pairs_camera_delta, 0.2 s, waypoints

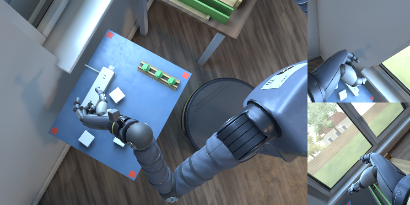R 251 -476 937, -98 18 8, -19 -98 -3, 96, tips 15 -12 123, 21 106 124, 4 106 125, -13 107 122, -28 104 102. L -198 -19 854, -33 -76 56, 89 -45 -10, 35, tips 15 -12 124, 16 -81 125, 6 -43 74, -10 -40 66, -21 -39 59. Base. Camera 1210, 1 -10 -99

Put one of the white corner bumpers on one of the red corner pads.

R: position x=+0 y=+0 z=+0 | L: position x=-4 y=-26 z=+39 rotation rx=-7.0 ry=-1.0 rz=-5.0 grip=+5 thumb thumb_x=+0 thumb_y=+2 thumb_z=+0 index index_x=+0 index_y=-2 index_z=+0 middle middle_x=+0 middle_y=-1 middle_z=+1 ring ring_x=+0 ring_y=+0 ring_z=+0 little little_x=+0 little_y=+0 little_z=+1 | base forward=+0 left=+0 turn_left=+0.0
